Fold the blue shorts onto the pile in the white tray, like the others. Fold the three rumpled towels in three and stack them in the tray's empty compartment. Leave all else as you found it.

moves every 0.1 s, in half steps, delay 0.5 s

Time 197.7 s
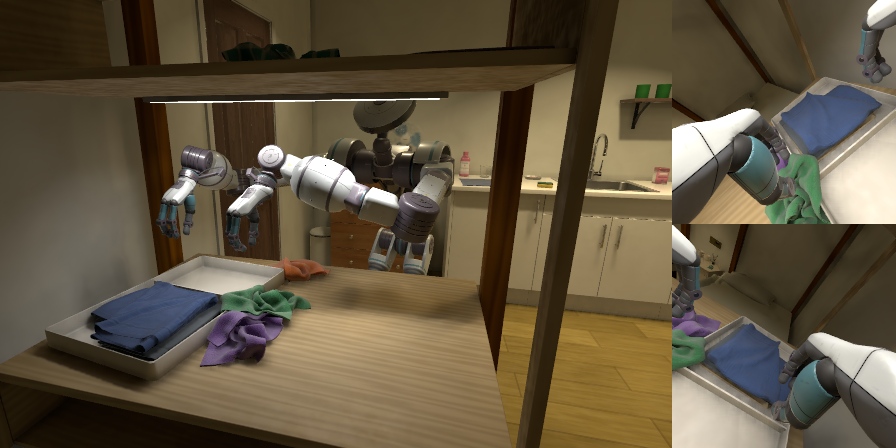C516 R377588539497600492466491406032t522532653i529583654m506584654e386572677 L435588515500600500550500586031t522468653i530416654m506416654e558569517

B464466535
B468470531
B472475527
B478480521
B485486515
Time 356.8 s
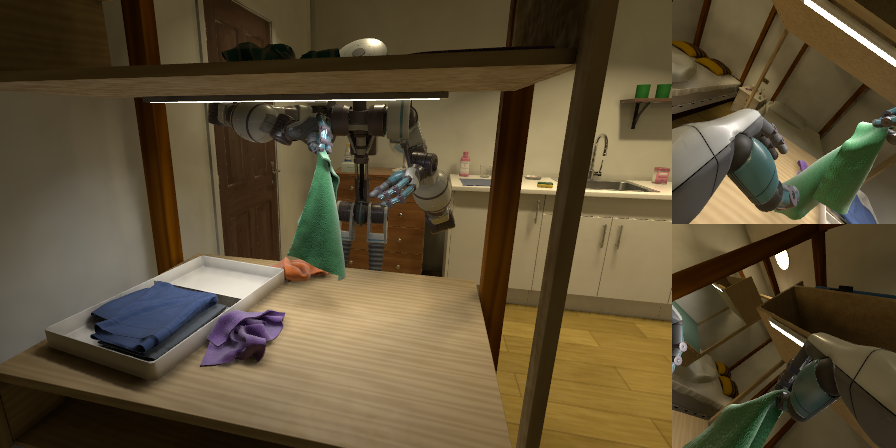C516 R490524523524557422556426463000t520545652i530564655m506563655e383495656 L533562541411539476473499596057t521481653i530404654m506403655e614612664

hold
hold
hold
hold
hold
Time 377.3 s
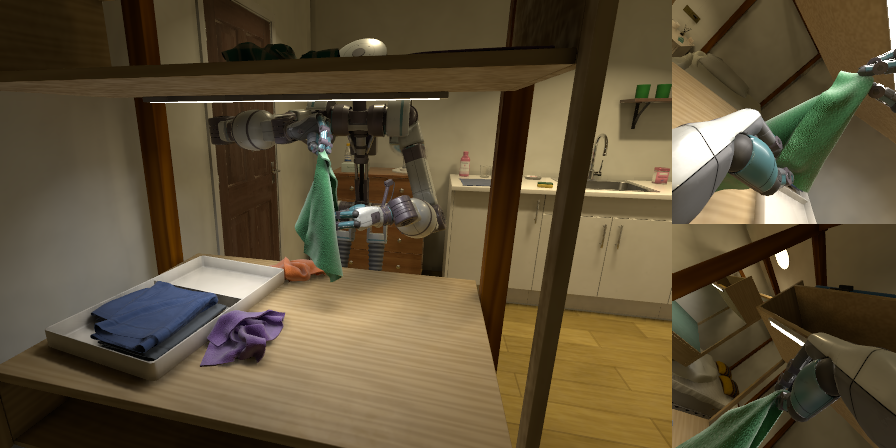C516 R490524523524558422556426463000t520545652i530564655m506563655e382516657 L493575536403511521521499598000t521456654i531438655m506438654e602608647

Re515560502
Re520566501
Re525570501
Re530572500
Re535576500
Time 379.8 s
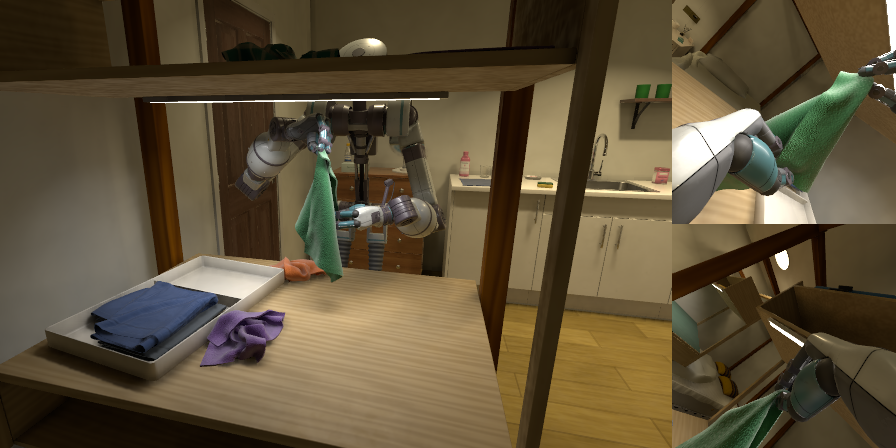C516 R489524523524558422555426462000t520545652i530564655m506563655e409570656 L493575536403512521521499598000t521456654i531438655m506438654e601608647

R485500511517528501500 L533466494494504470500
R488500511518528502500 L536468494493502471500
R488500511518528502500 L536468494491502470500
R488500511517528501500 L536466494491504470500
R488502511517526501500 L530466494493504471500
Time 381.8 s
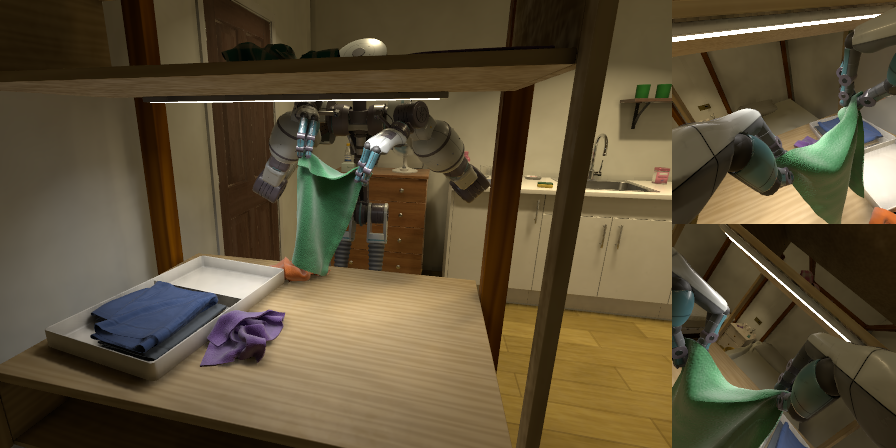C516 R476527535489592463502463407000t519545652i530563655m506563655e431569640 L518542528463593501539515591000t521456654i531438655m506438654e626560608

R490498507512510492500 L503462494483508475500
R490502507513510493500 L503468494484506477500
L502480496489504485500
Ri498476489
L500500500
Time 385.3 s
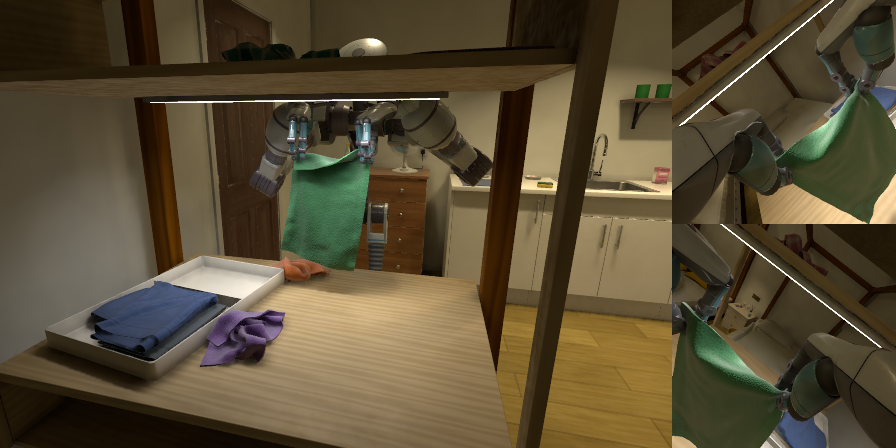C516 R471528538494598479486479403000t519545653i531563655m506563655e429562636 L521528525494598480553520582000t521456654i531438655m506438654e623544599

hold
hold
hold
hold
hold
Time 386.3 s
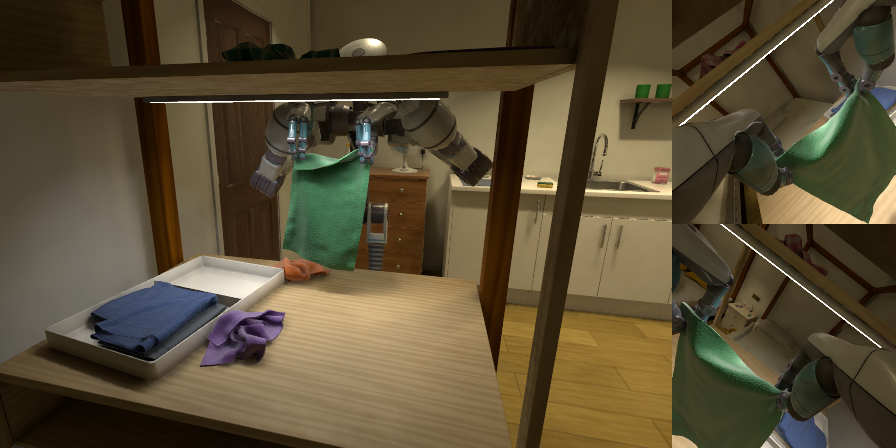C516 R471528538494598479486479403000t519545653i531563655m506563655e429562636 L521528525494598480553520582000t521456654i531438655m506438654e623544599

hold
R494510505502502487500 L489498500494504503500
R490520509501502475500 L477494502489508502500
R487526512501504469500 L472494502487508504500
R487524512503504470500e489530526 L472490502486508505500
R490524512501502472500e472520531 L473490500486508505500
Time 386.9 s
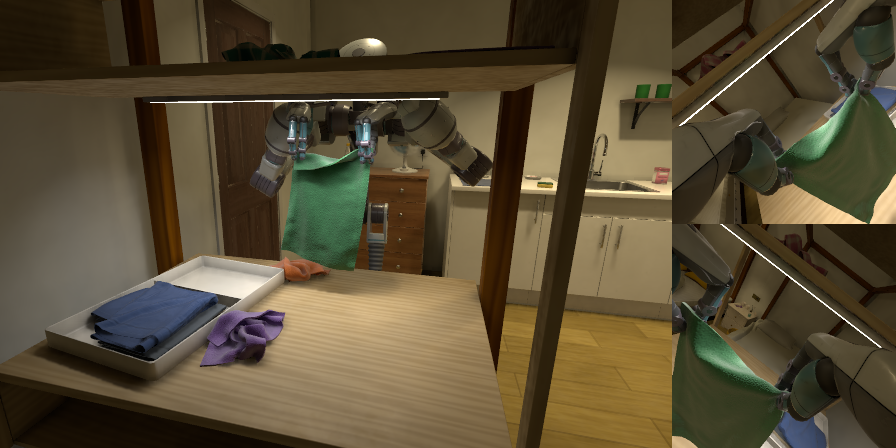C516 R471528538494598479486479403000t519545653i531563655m506563655e429562636 L521528525494598480553520582000t521456654i531438655m506438654e623544599

R490524512501502472500e479528533 L476492500487508504500
R490526512503504470500e499538531 L474494502488510505500
R491526511503504470500 L473494500488510505500
R491526511503502470500 L475494499486508505500
R490526512501502469500 L475494499486508505500
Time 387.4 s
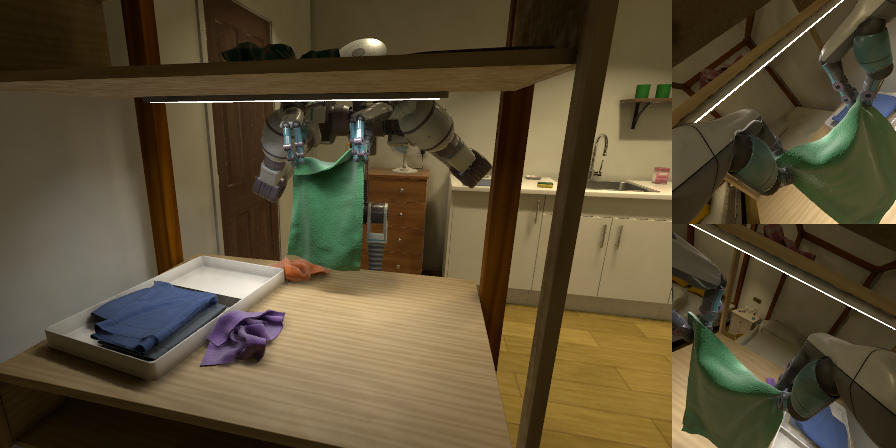C516 R470533540515597481479484404000t519545653i531563655m506563655e428570643 L515527525490595471558530576000t521456654i531438655m506438653e622547600

R490528512501504469500 L474494502486510505500
R490528512501504472500 L474492502487510504500
R490526512501502472500 L473494500488508505500
R491526511501502472500e501532534 L475496499488508505500
R494518505502502482500e492518524 L483498499
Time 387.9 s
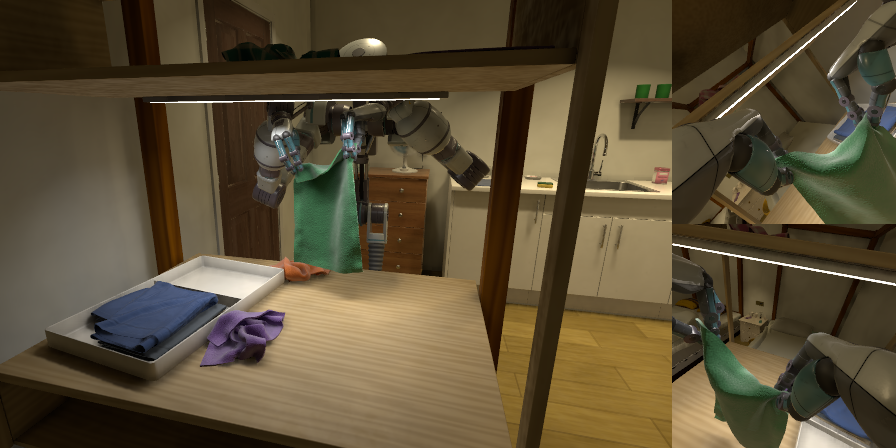C516 R469540543540590481474492404000t519545653i531563655m506563655e430581651 L508525524484591461562540567000t521456654i531438655m506438653e621550601

L494498500496502501500
hold
hold
hold
hold
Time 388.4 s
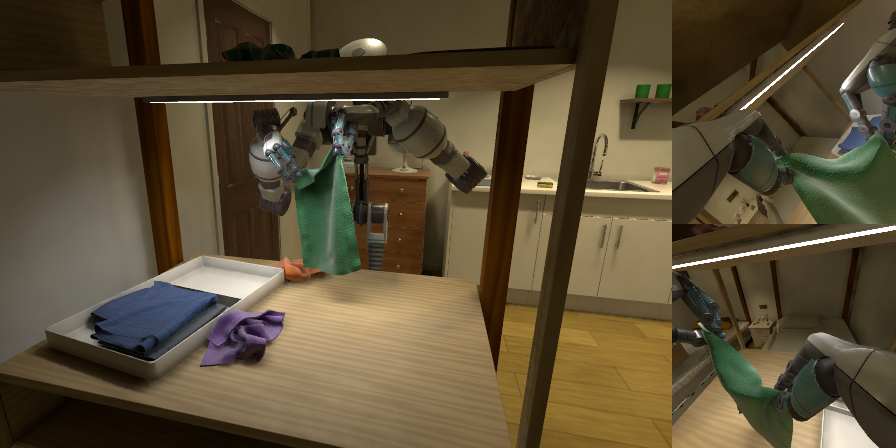C516 R467546547561577481470500405000t519544653i531563655m506563655e431590659 L501523524477585453565549558000t521456654i531438655m506438653e619553601

hold
hold
hold
Rt505521492i498488495m500498497
Rt503499499i499512501m499513500
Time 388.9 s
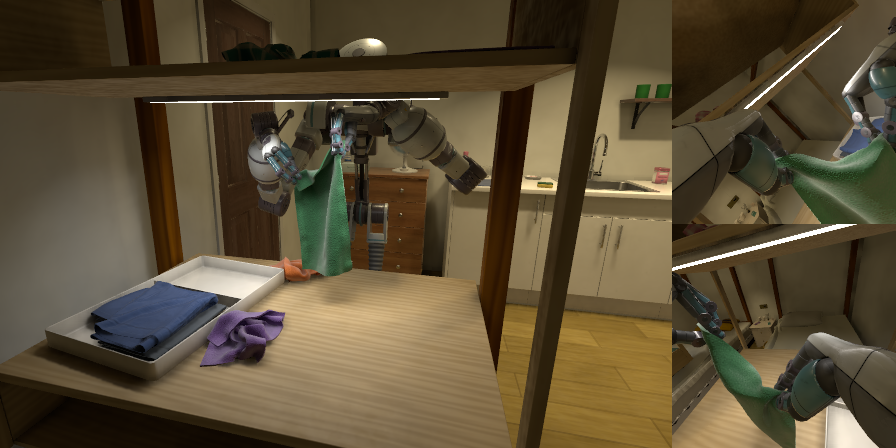C516 R467546546561577481470501405000t519544653i531563655m506563655e431590659 L501523524476585452565550557000t521456654i531438655m506438653e619553601

Rt503482501i499524500m499520500
Rt503479501i500523500m500525500
Rt501482501i500519499
Rt500493500i500508499m500508500
Rt500499500i500502499
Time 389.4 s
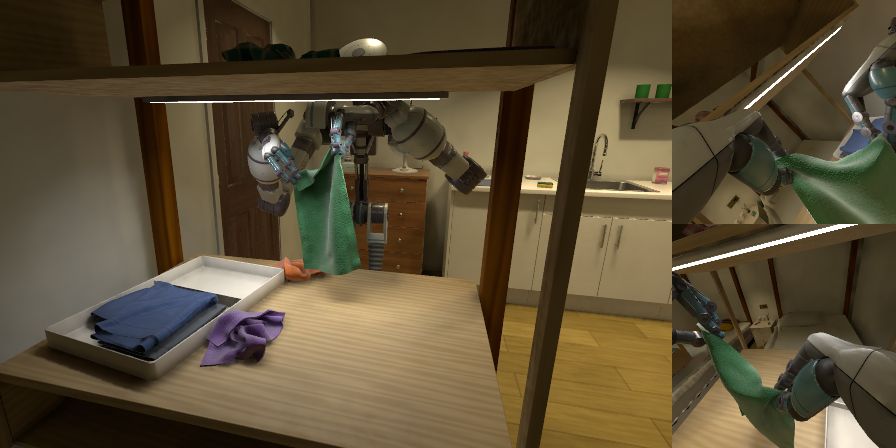C516 R467546546561577481470501405000t518545653i530564655m506565654e431590659 L501523524476585452565550557000t521456654i531438655m506438653e619553601

hold
hold
hold
hold
hold
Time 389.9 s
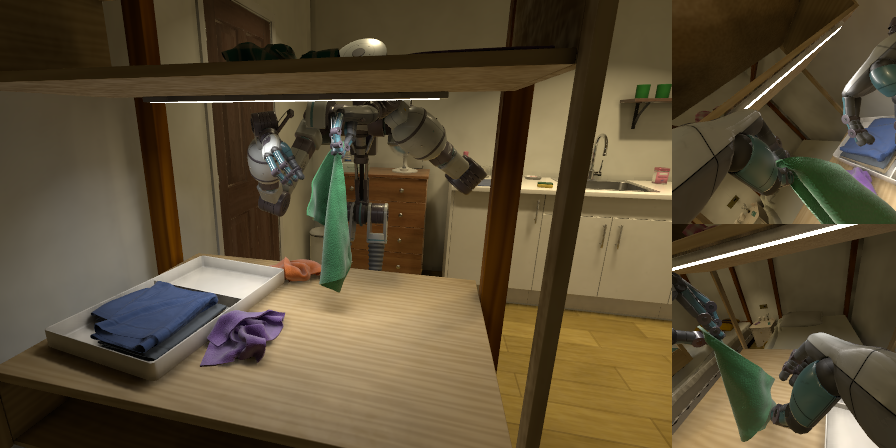C516 R467546546561577481470501405046t521525653i530591655m506591654e431590659 L501523524476585452565550557000t521456654i531438655m506439653e619553601

hold
R490516507495502488500 L490500501494506505500
R481532512491502476500 L480500502488512508500
R475546517489504470500 L476502503485516511500
R475540517487504468500e511552571 L473496503484516512500
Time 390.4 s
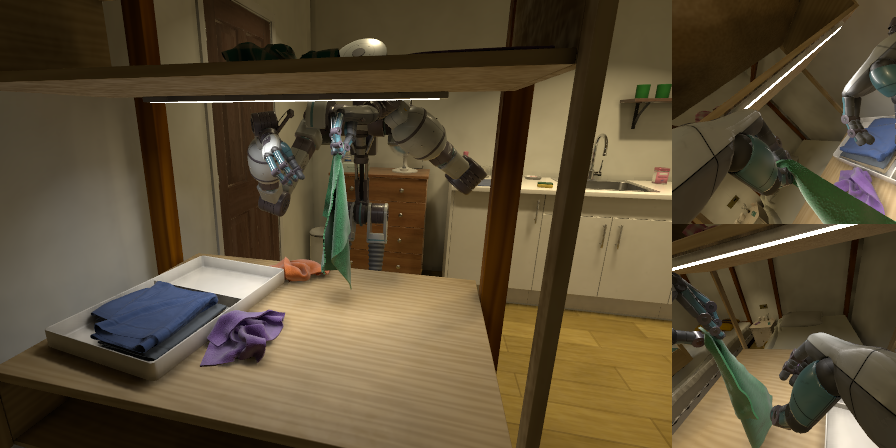C516 R467546546561577481470501405045t522525653i530591654m506591654e431590659 L501523524476585452565550557000t521456654i531438655m506439653e619553601

R475542517489504470500e494542576 L476498503485516511500
R475542515489504470500e504542572 L476500503485516511500
R475544515490504468500e523542566 L474502502485516511500
R477546516490504468500e518538567 L476504500484516512500
R478542515489504470500e504532570 L476500500484516512500
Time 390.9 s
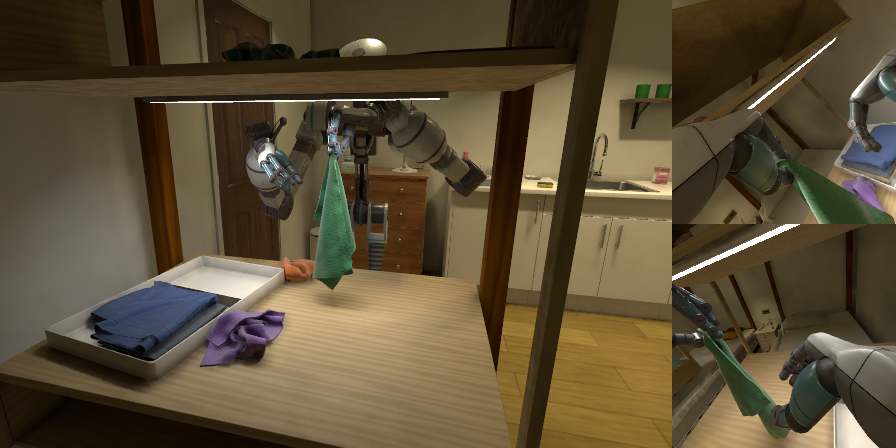C516 R464552549572564475468499405045t522525653i530591654m506591654e435600671 L496522524467579448566558547000t521456654i531438655m506439653e620557603

R478544515489504470500e514532563 L476502500485516511500
R477544516489504470500e532532555 L474500502485516511500
R480540513490504471500e525524551 L476500500485516511500
R488524508494504481500e510514534 L486500499
R496510504498502491500 L494502500497504503500
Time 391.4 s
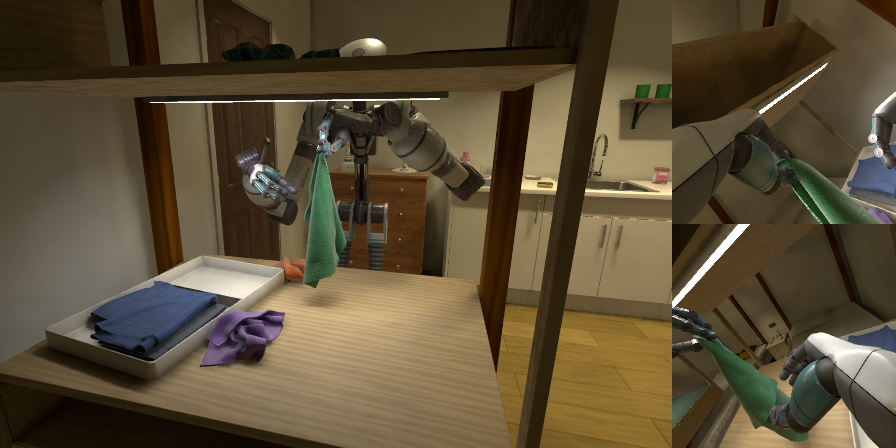C516 R458562553586540467464499407045t521525653i530591654m506591654e436609689 L489522525453568444566570528000t521456654i531438655m506439653e621561606

hold
hold
R501500499
hold
hold
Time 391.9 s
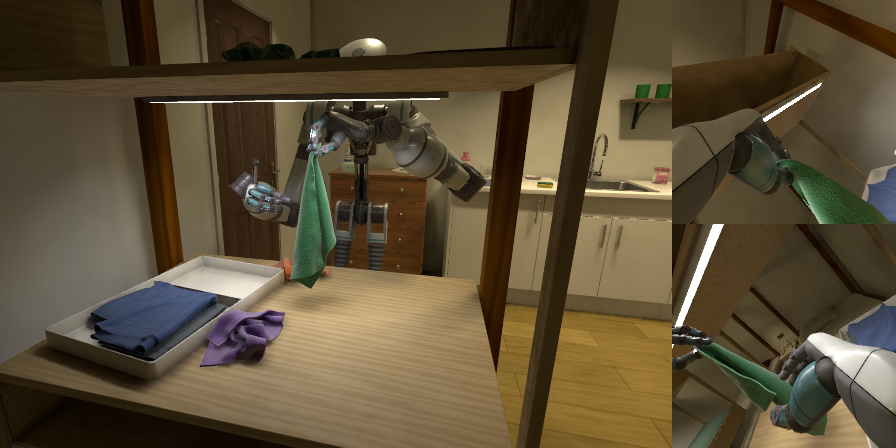C516 R454569555591518462461500408045t521525653i530591654m506591654e441615699 L483521525442558443563577514000t521456654i531438655m506439653e622560606

R501500499
hold
hold
hold
hold
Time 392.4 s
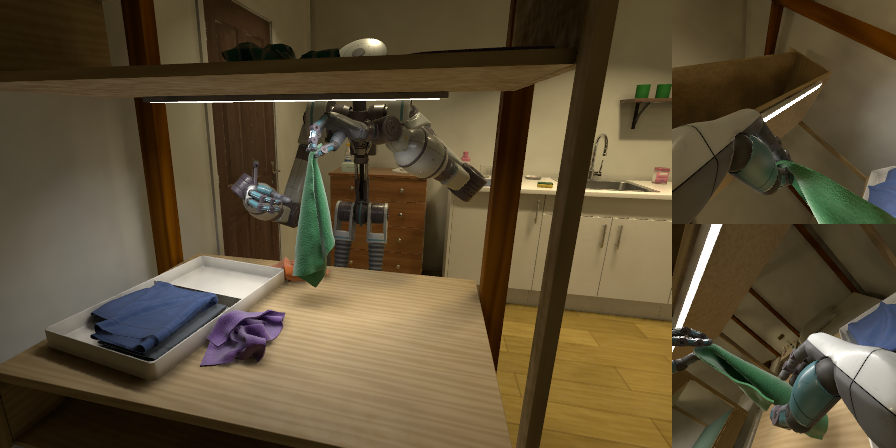C516 R454569555591517462461500408045t521525653i530591654m506591654e441614699 L483522525441558443563577513000t521456654i531438655m506439653e622560606

hold
hold
hold
hold
hold
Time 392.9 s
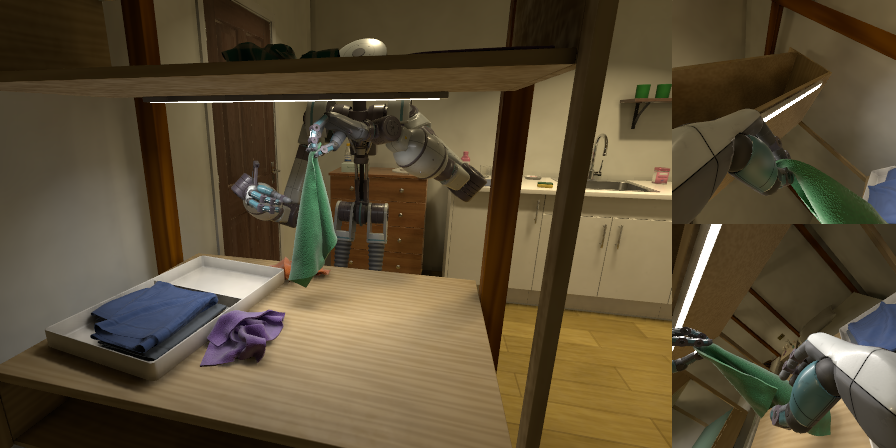C516 R454569555591517462461500408045t521525653i530591654m506591654e441614699 L483522525441558443563577513000t521456654i531438655m506439653e622560606

hold
hold
hold
hold
hold
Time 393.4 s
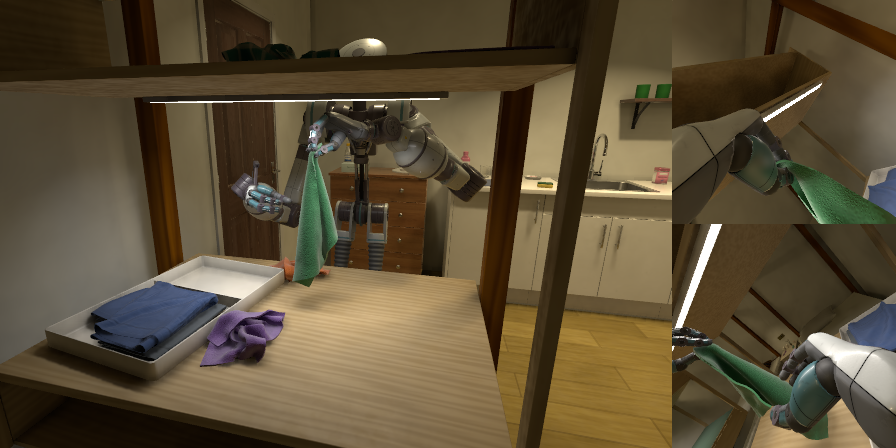C516 R454569555591517462461500408045t521525653i530591654m506591654e441614698 L483522525441558443563577513000t521456654i531438655m506439653e622560606

hold
hold
hold
hold
hold
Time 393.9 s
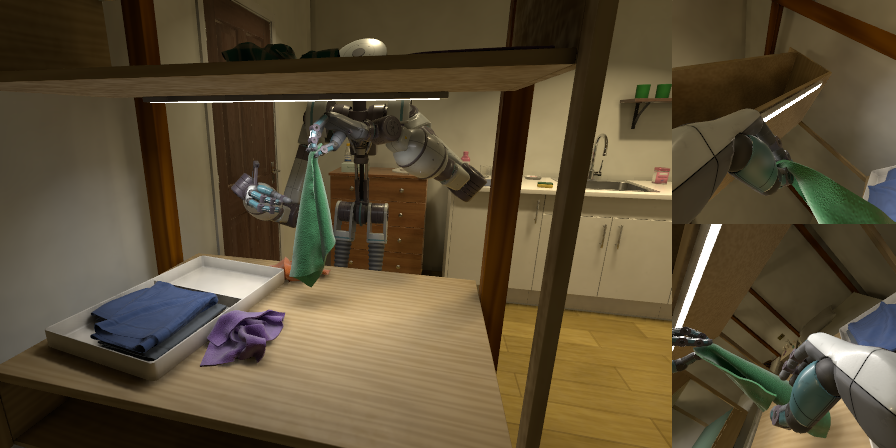C516 R454569555591517462461500408045t521525653i530591654m506591654e441614698 L483522525441558443563577513000t521456654i531438655m506439653e622560606

hold
hold
hold
hold
hold
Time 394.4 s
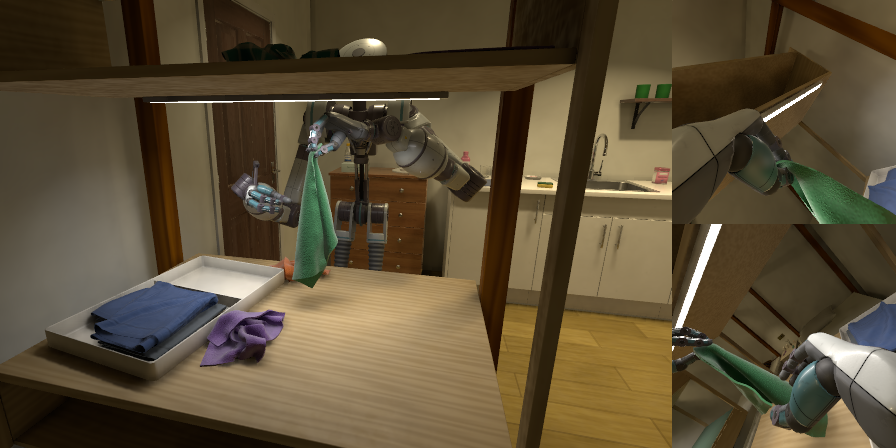C516 R454569555591517462461500408045t521525653i530591654m506591654e441614698 L483522525441558443563577513000t521456654i531438655m506439653e622560606

hold
hold
hold
hold
hold
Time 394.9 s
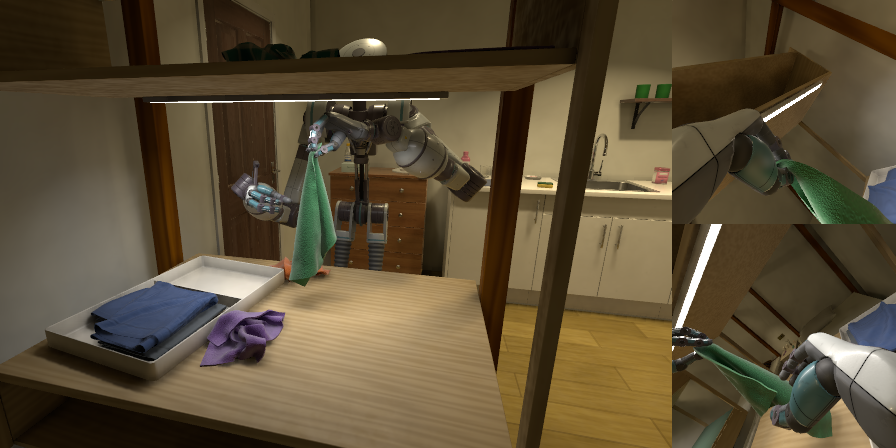C516 R454569555591517462461500408045t521525653i530591654m506591654e441614698 L483522525441558443563577513000t521456654i531438655m506439653e622560606

hold
hold
hold
hold
hold
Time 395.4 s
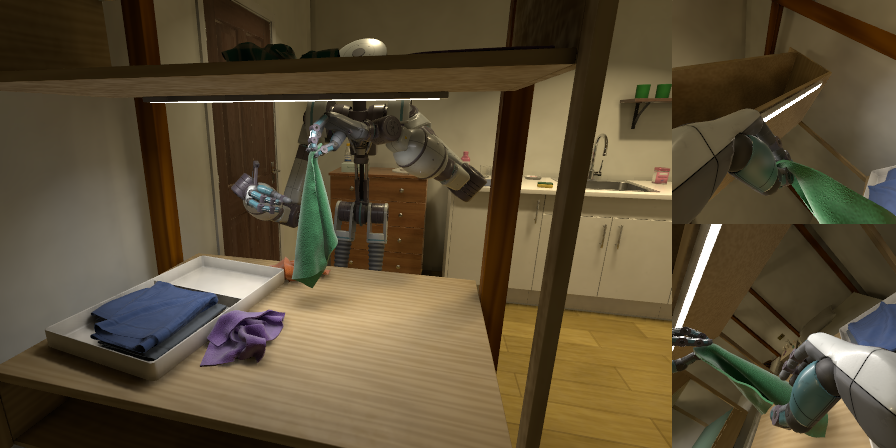C516 R454569555591517462461500408045t521525653i530591654m506591654e441614698 L483522525441558443563577513000t521456654i531438655m506439653e622560606

hold
hold
hold
hold
hold
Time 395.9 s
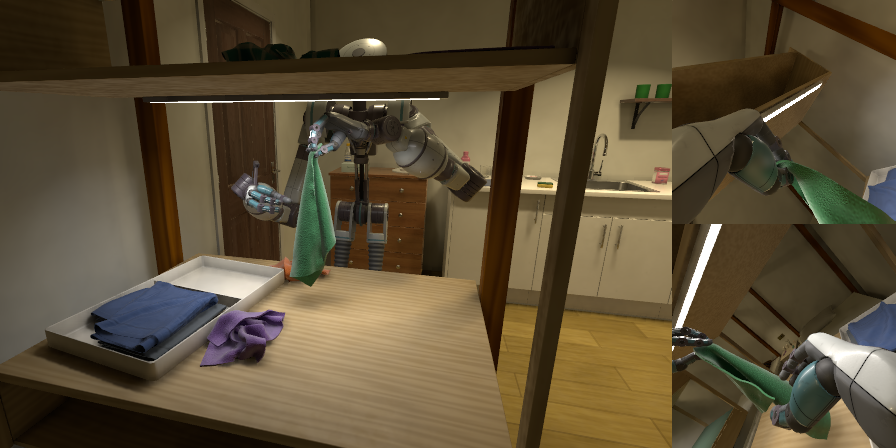C516 R454569555591517462461500408045t521525653i530591654m506591654e441614698 L483522525441558443563577513000t521456654i531438655m506439653e622560606

hold
hold
hold
hold
hold
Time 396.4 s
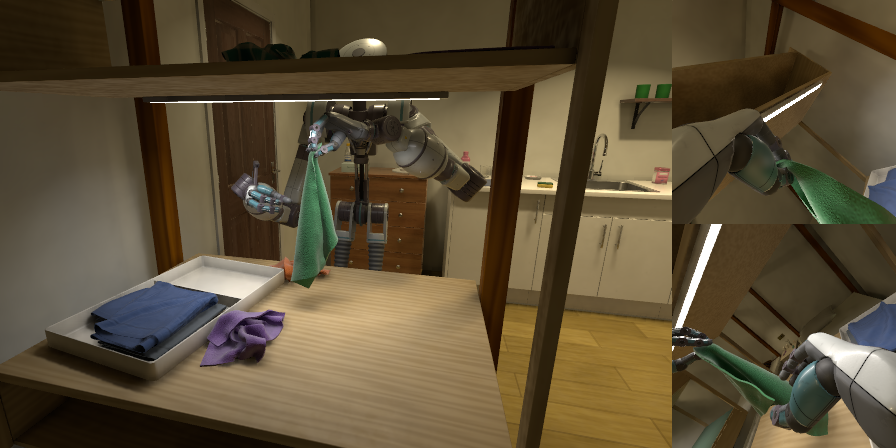C516 R454569555591517462461500408045t521525653i530591654m506591654e441614698 L483522525441558443563577513000t521456654i531438655m506439653e622560606

hold
hold
hold
hold
hold
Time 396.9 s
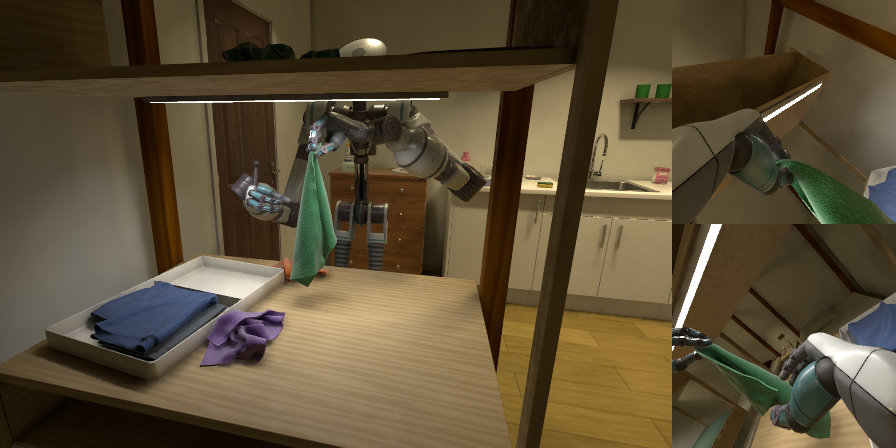C516 R454569555591517462461500408045t521525653i530591654m506591654e441614698 L483522525441558443563577513000t521456654i531438655m506439653e622560606

hold
hold
hold
hold
hold
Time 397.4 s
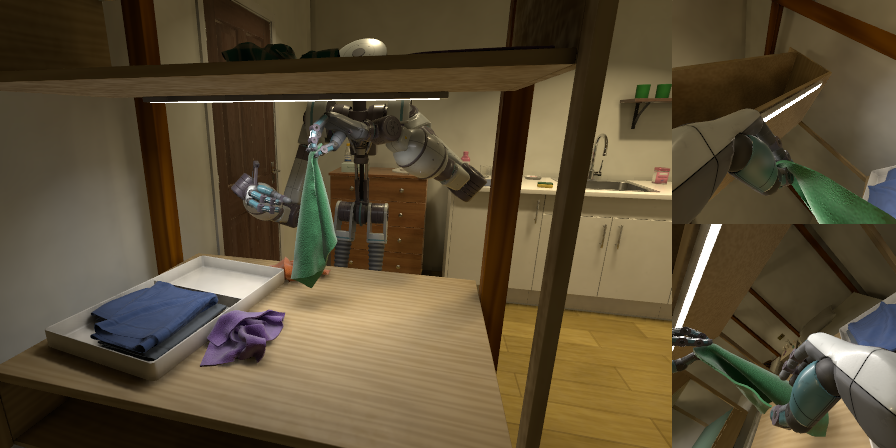C516 R454569555591517462461500408045t521525653i530591654m506591654e441614698 L483522525441558443563577513000t521456654i531438655m506439653e622560606

hold
hold
hold
hold
hold
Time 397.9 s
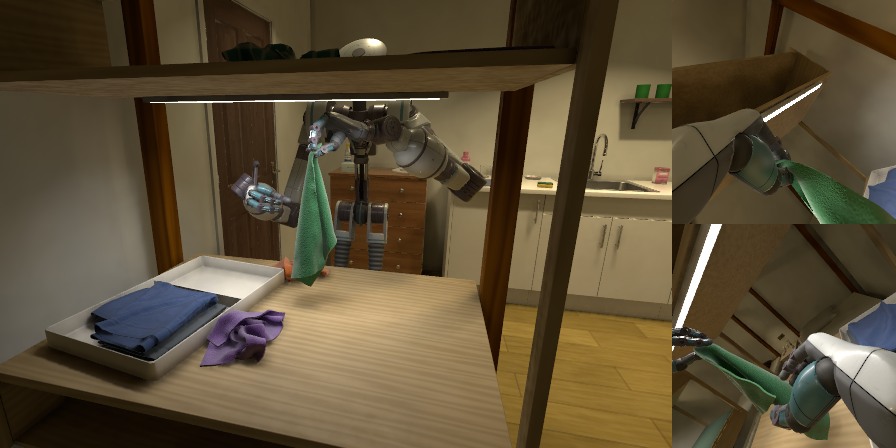C516 R454569555591517462461500408045t521525653i530591654m506591654e441614698 L483522525441558443563577513000t521456654i531438655m506439653e622560606

hold
hold
hold
hold
hold
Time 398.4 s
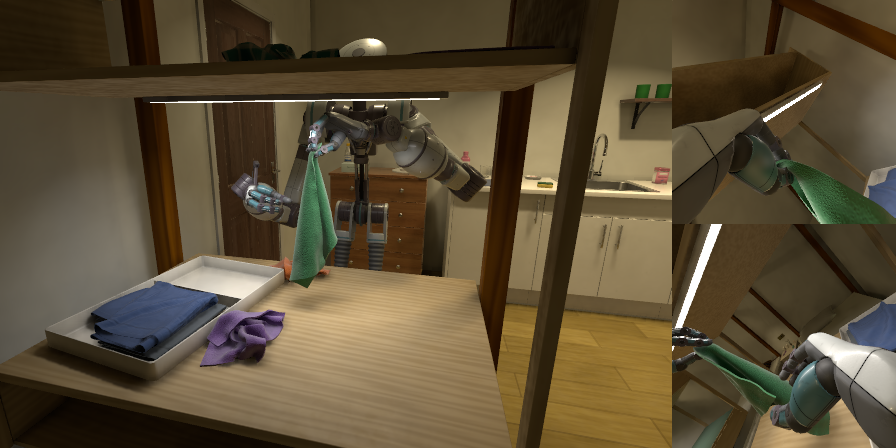C516 R454569555591517462461500408045t521525653i530591654m506591654e441614698 L483522525441558443563577513000t521456654i531438655m506439653e622560606

hold
hold
hold
hold
hold
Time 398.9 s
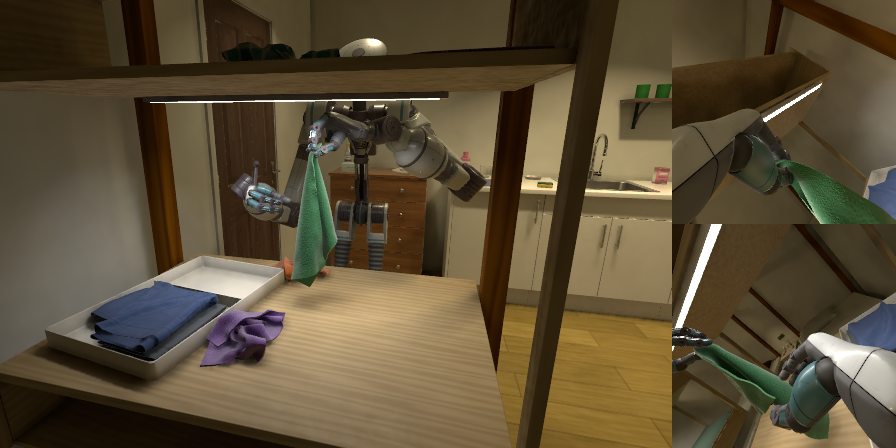C516 R454569555591517462461500408045t521525653i530591654m506591654e441614698 L483522525441558443563577513000t521456654i531438655m506439653e622560606

hold
hold
hold
hold
hold
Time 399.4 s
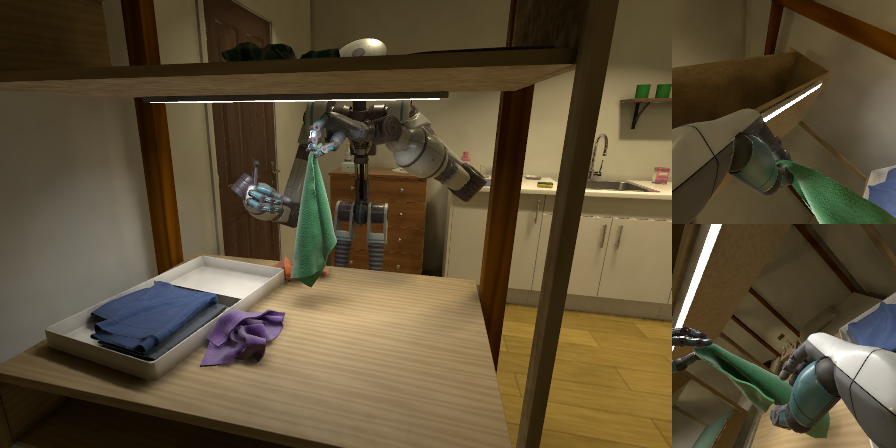C516 R454569555591517462461500408045t521525653i530591654m506591654e441614698 L483522525441558443563577513000t521456654i531438655m506439653e622560606

hold
hold
hold
hold
hold
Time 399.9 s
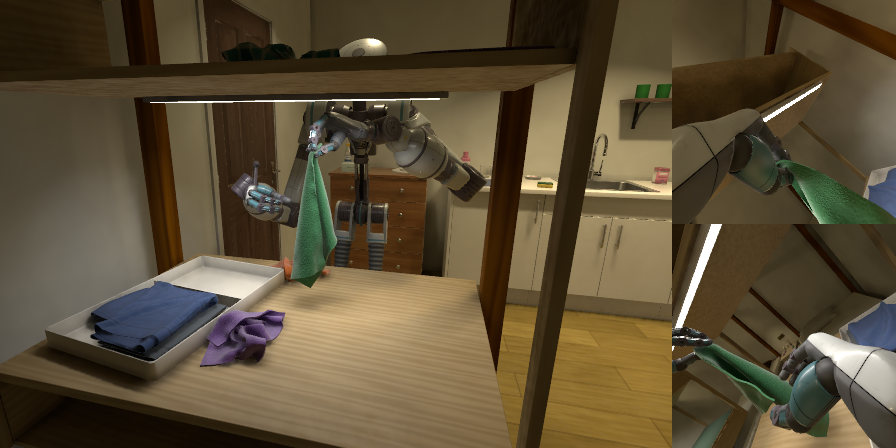C516 R454569555591517462461500408045t521525653i530591654m506591654e441614698 L483522525441558443563577513000t521456654i531438655m506439653e622560606

hold
hold
hold
hold
hold
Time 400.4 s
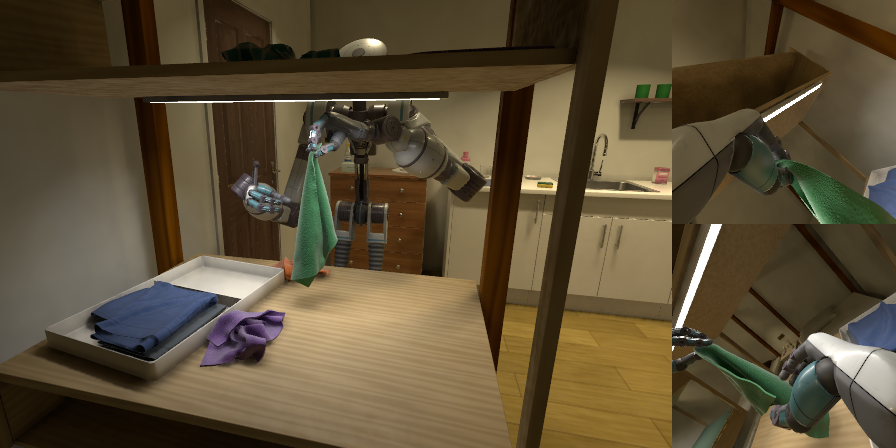C516 R454569555591517462461500408045t521525653i530591654m506591654e441614698 L483522525441558443563577513000t521456654i531438655m506439653e622560606

hold
hold
hold
hold
hold
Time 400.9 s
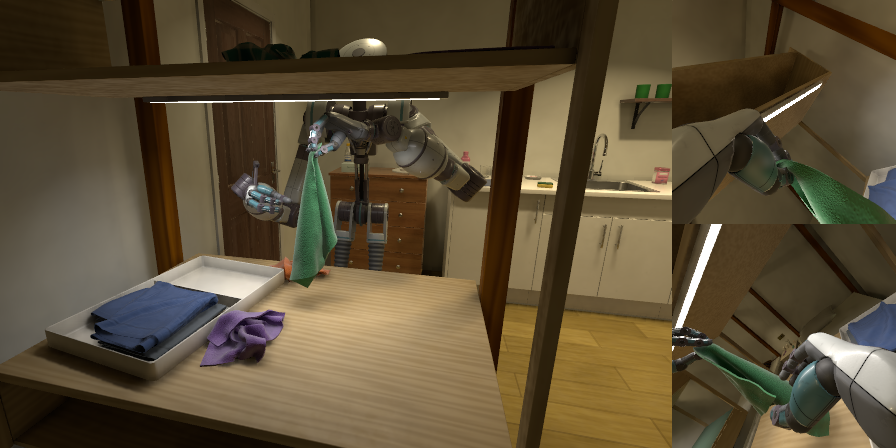C516 R454569555591517462461500408045t521525653i530591654m506591654e441614698 L483522525441558443563577513000t521456654i531438655m506439653e622560606

hold
hold
hold
hold
R518498484501500504500
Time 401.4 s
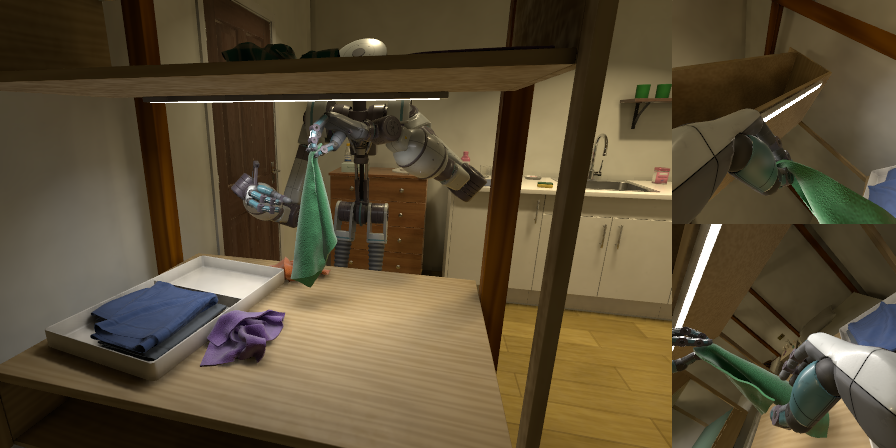C516 R454569555591517462461500408045t521525653i530591654m506591654e441614698 L483522525441558443563577513000t521456654i531438655m506439653e622560606

R534498469503502506500
R543496458504502507500e491486470
R544500459504502507500e474482478
R542498466501502507500e485486478
R545506472e509496481
R548510475501500501500e505498485
